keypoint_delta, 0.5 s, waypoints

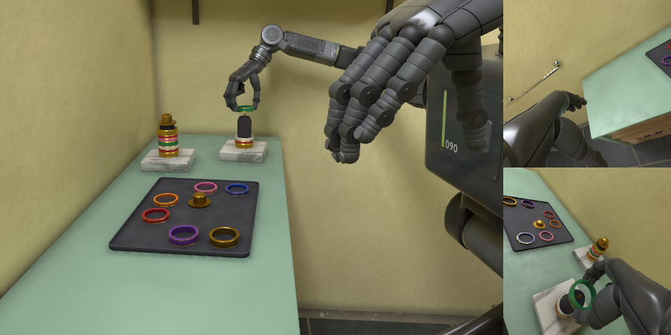R -16 243 1151, 4 99 -12, -88 -2 -47, 51, tips 15 14 124, 24 80 125, 7 80 126, -10 41 59, -21 41 54. L 128 86 298, 0 100 0, 99 0 14, 96, tips 15 12 123, 21 -106 124, 4 -106 125, -13 -107 122, -28 -104 102. Base. Camera 1179, 1 36 93, 100 -2 0

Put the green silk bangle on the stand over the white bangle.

R500525500487501493513501507t500506499i499497499m500497500r500500500l501500500 L500500500
